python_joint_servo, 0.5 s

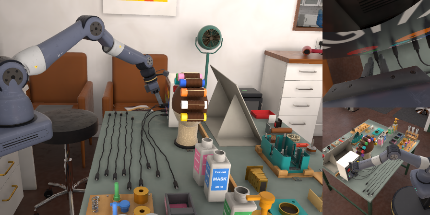R joints 10 70 45 -19 48 49, 736 -173 75, 27 -29 -92, -74 -67 0, 19. Torso joints 524. Base. Camera -439 -1042 545, 76 56 -32, 60 -80 4
arm.servo_j([0.174, 1.227, 0.779, -0.329, 0.833, 0.847])
arm.gripper.move(0.019)
torso.move(0.524)
base.move(0.000, 0.000, 0.000)

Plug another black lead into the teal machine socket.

arm.servo_j([0.195, 1.077, 1.055, -0.200, 0.628, 0.444])
